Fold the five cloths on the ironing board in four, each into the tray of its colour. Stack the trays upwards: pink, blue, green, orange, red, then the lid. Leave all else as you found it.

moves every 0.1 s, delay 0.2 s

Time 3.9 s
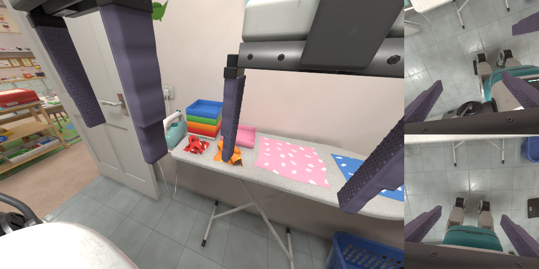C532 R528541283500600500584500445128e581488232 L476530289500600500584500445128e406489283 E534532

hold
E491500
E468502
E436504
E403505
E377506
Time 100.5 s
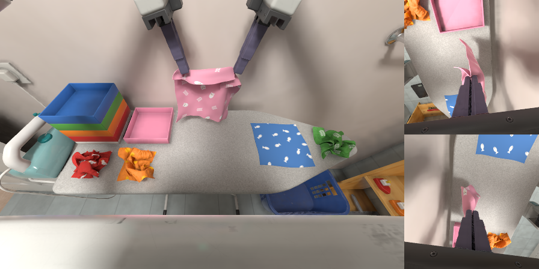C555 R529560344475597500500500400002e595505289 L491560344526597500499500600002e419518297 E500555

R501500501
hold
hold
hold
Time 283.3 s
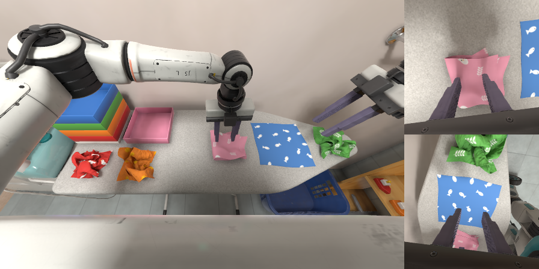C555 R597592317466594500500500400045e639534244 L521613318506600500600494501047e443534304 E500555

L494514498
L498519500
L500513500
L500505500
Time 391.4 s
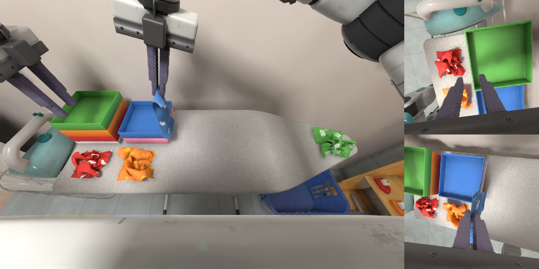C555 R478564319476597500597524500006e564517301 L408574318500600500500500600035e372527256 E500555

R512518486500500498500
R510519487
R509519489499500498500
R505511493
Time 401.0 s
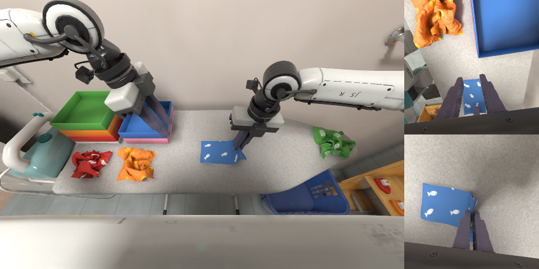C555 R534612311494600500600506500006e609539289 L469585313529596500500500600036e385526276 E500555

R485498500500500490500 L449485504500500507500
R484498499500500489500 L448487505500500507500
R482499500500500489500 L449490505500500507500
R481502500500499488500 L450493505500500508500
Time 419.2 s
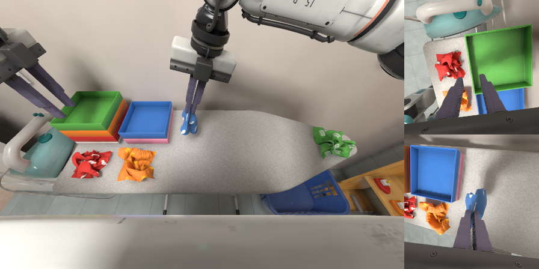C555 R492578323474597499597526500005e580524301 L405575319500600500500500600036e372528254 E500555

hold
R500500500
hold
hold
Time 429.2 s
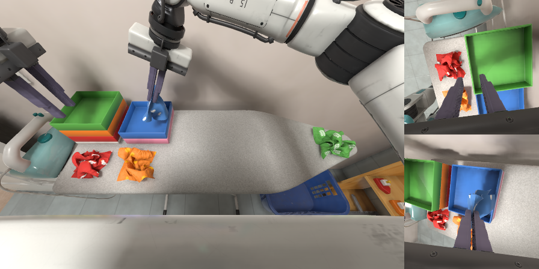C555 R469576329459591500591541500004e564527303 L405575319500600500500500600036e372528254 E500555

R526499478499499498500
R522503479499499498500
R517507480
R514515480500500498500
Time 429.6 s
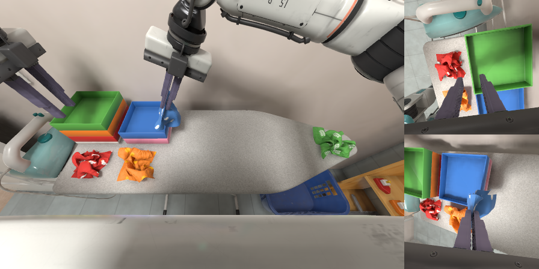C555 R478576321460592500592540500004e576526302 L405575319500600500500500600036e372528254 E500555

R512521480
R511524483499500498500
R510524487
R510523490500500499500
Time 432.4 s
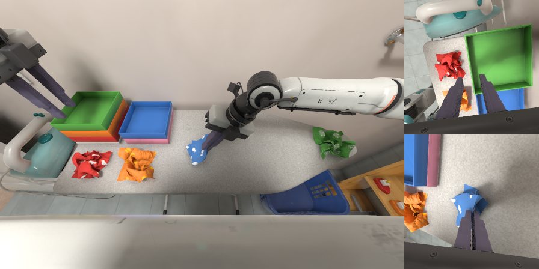C555 R507613309457590500590543500004e609546290 L405576319500600500500500600036e372528254 E500555

R518510500
R518507500
R518503500
R518502500
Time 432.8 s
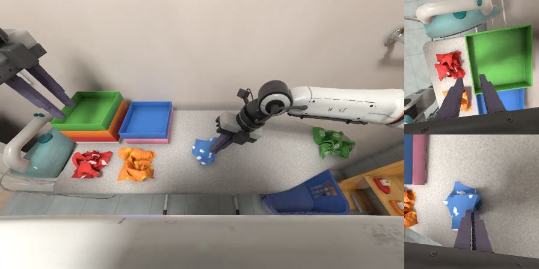C555 R516617309456590500590544500004e615547285 L405576319500600500500500600036e372528254 E500555

R518502500500500500500
R518501500
R517501500
R516501500
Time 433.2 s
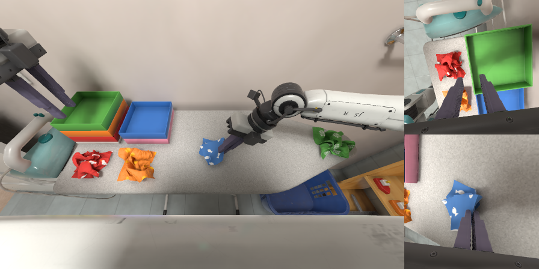C555 R523617309456590501590544500004e621547279 L405576319500600500500500600036e372528254 E500555

R514501500
R509501500
hold
hold
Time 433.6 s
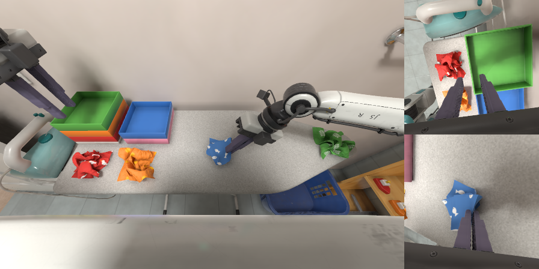C555 R528617309456590501590544500004e624547275 L405576319500600500500500600036e372528255 E500555

hold
R498499500e497496504
R495496500
R493495500
R492496500
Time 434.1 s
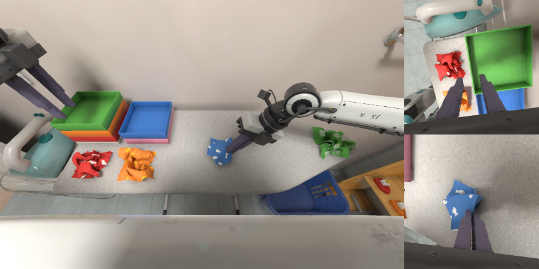C555 R527616309456590500590544500004e623545276 L405575319500600500500500600036e372528255 E500555

hold
R498499501
hold
hold
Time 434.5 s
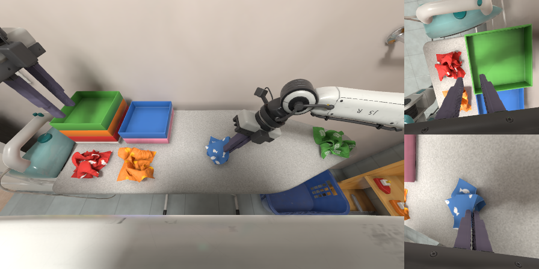C555 R525615309456590500590544500004e622545277 L405575319500600500500500600036e372528255 E500555

R500500500500500500540
R500500500500500500540
R500500500500500500540
R500500500500500500540
R500500500500500500522
hold
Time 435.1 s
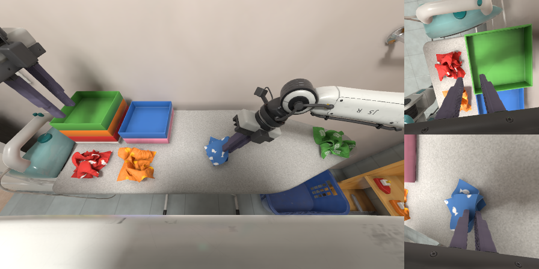C555 R525615309456590500590544500044e622545277 L405575319500600500500500600036e372528255 E500555

hold
hold
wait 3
R503490500
R506480500500500500505
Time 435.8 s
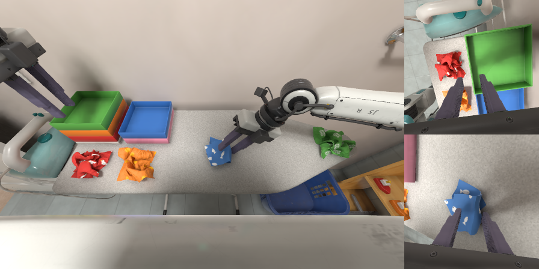C555 R525615309456590500590544500045e622545277 L405575319500600500500500600036e372528254 E500555

R507477500
R508481500500499499507
R509486501499499494500
R510491501499500488500
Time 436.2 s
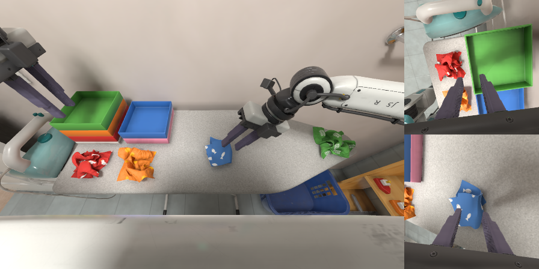C555 R528606309457590500590543501052e624542275 L405575319500600500500500600036e372528255 E500555

R510494502500500485500
R510496502500500485503
R509497502500500487500
R507499502500500489500e485487513
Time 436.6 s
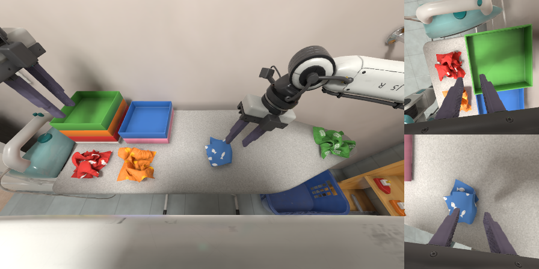C555 R533603310478597500597522501055e619536281 L405575319500600500500500600036e372528255 E500555

R504500502500500493500
hold
hold
hold
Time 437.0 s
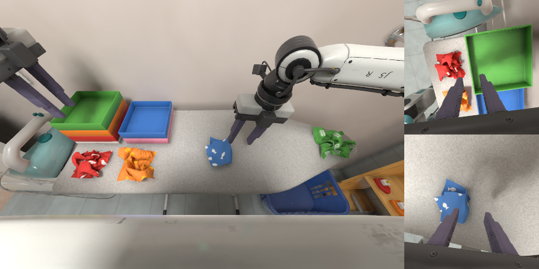C555 R534603310486599500599514501055e614533285 L405575319500600500500500600036e372528255 E500555

R504499499499505499500 L509500499500499499500
R509498499498510498500 L519500499
R513498500497512498500 L525501498500500499500
R514499500496512497497 L526501498500500498503
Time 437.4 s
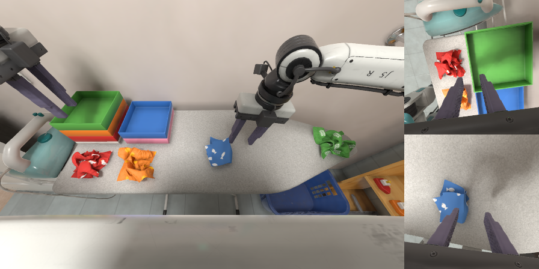C555 R536602310487599499599513493055e615532284 L410575318501600500499500600036e372527256 E500555

R514498500496513497500 L528501497500500497500
R514498501496514497500 L530502497
R515498500496514497500 L533503496500500498500
R516498500496515497496 L535503496500500497503
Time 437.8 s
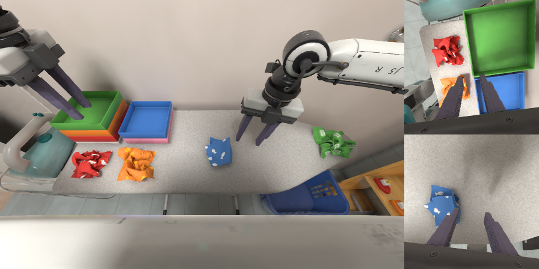C555 R542601310491599496596508473054e617532283 L422576317503600500499500600037e374526260 E500555

R517497501496515497500 L536503495500500497500e509493513
R517497501496515497500 L538504495500500497500
R518497501497516498500 L541505494
R518497502498516500500 L543507493500500498500
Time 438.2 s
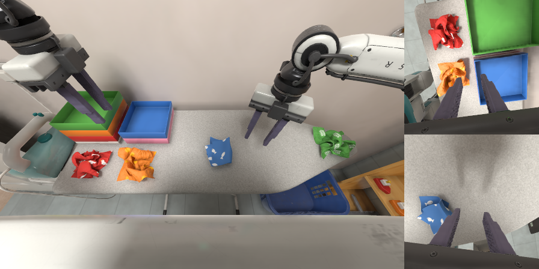C555 R551600311494599491586501449050e619531280 L440578315507600500499500600040e378524266 E500555

R519497502498516501500 L546510492500500497500
R519497502499516502500 L548512491500500497500e519495522
R519497503499516502500 L548514491500500497500e522495523
R519497503498516501500 L548515490500500497500
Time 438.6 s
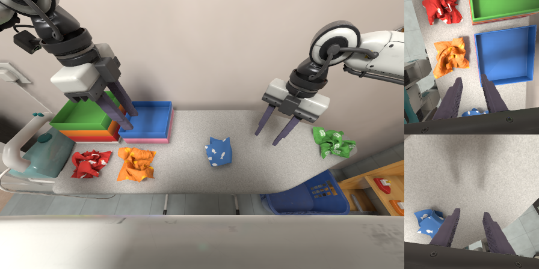C555 R559599312489599491571501429050e625532274 L460582311510600500499500600040e386522276 E500555

R517497503498516501500 L547516490500500497500
R516498503499516501500 L545516490500500497500
R515499503499516501500e508500487 L542515490
R513500504499516501500e507498488 L539515490501500499500
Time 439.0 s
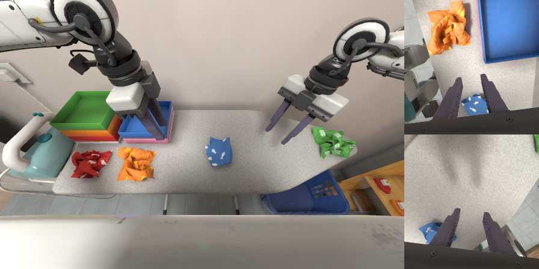C555 R565598313486599491554500416050e630533267 L478589308513599500499500600040e397522286 E500555

R512500504500516501500 L536516491
R511500503500516501500 L534517491501500499500
R510500503500515501500 L533517491501500499500
R509500503500514501500 L531516491501500499500e529502512
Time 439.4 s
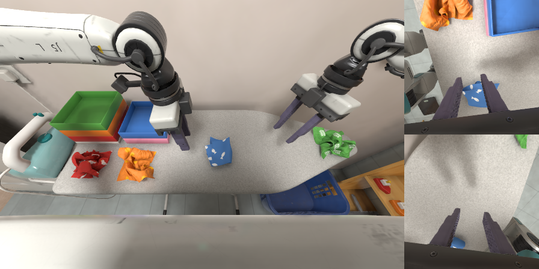C555 R571598314482598494532500405050e632533262 L495596303513599501499499600040e411523295 E500555

R508500503500514501500 L529516491501500499500
R508500503500513501500 L526516491
R507500503500512501500 L523516491501500500500
R506500503500511501500 L521514493
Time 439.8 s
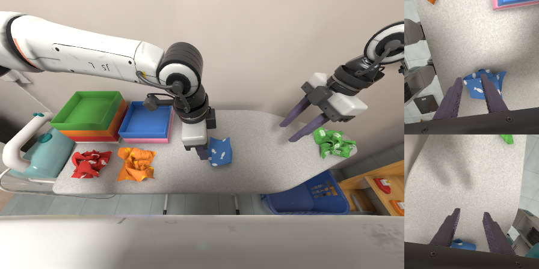C555 R575598316480598499509500400050e634534258 L509604299514599502499498600040e424525300 E500555

R503500501500507500500 L513508496501500499500
hold
R499499500500500500500 L499500500
L499500500500500500500
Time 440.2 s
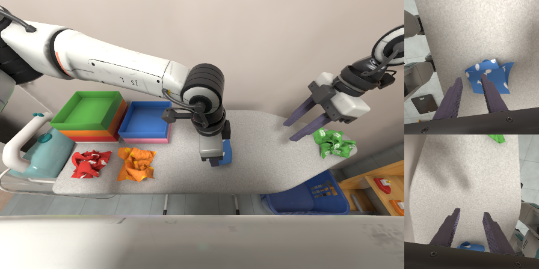C555 R576598316479598500500500400050e635534256 L513607297514599503499497600040e430526302 E500555

L501501500500499500500
L504508500500495500500
L506516499500491500500
L506519499499489500500
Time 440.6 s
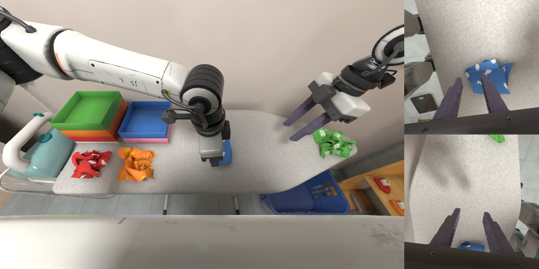C555 R576597316479598500500500400050e635534256 L514608297514599504496497600040e431527302 E500555

L504520500499490500500
L502520500500494500500
L500519500
L500511500
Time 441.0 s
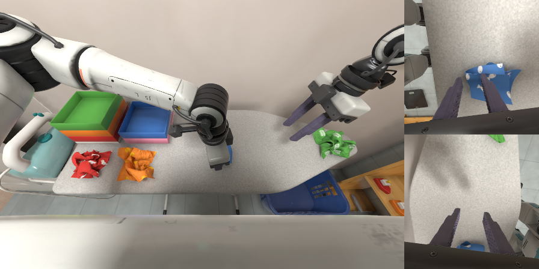C555 R576597316479598500500500400050e635534256 L516617297513599505482498598040e434532303 E500555

hold
hold
L500500500
hold
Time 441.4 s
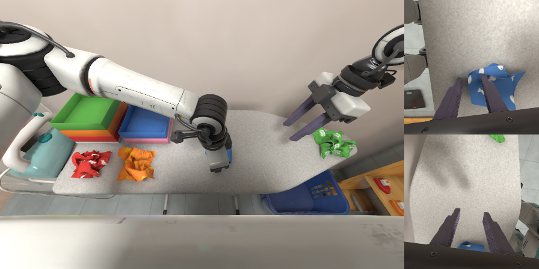C555 R576597316479598500500500400050e635534256 L516620297513599505482497598040e435533303 E500555

L500501500
L500502500
hold
L500501500
L500502500
hold
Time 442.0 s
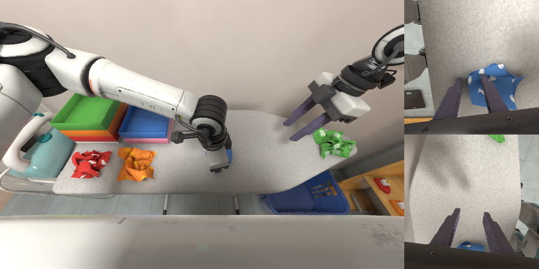C555 R576597316479598500500500400050e635534256 L516620297513599505482497598040e435533303 E500555

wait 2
L500501500500500500490
L500501502
L500501504500500500482
L499501505
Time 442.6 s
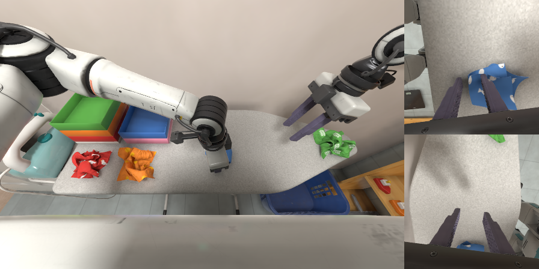C555 R576597316479598500500500400050e635534256 L516621298513599505482497598040e435534303 E500555

L499501504501500500492
L499501504
L499501504501499501500
L499501504501499501500
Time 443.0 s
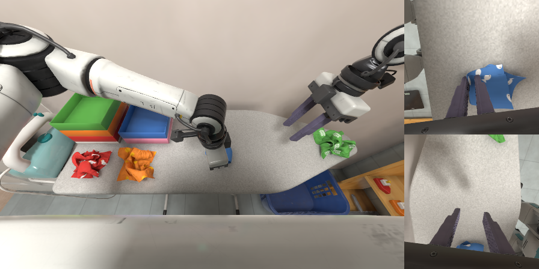C555 R576597316479598500500500400050e635534256 L515621299513599507482496598014e435533303 E500555

L500501502501500500500
hold
hold
hold
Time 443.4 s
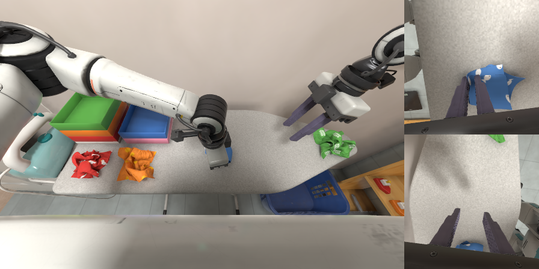C555 R576597316479598500500500400050e635534256 L515621300513599508481495598014e435533303 E500555

L500501500500500500493
L500501500500500500493
L500501501500500500493
hold
L500501500500500500495
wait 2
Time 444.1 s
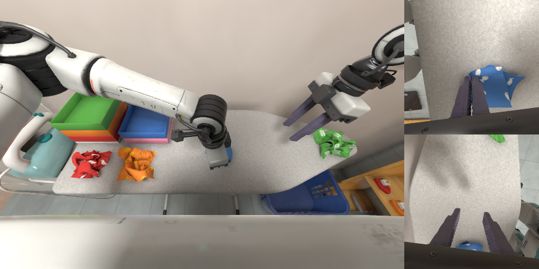C555 R576597316479598500500500400050e635534256 L515621300513599508481495598005e435533303 E500555

hold
hold
hold
hold
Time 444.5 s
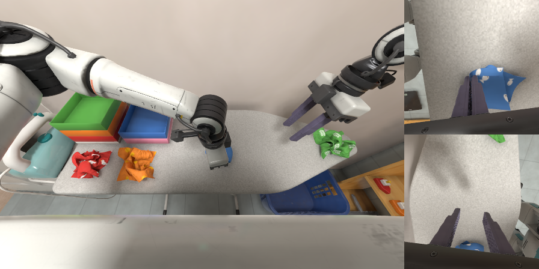C555 R576597316479598500500500400050e635534256 L515621300513599508481495598003e435533303 E500555

hold
L500498500
L500490500
L500481500
L501474500499502500500
L502471501498503500500
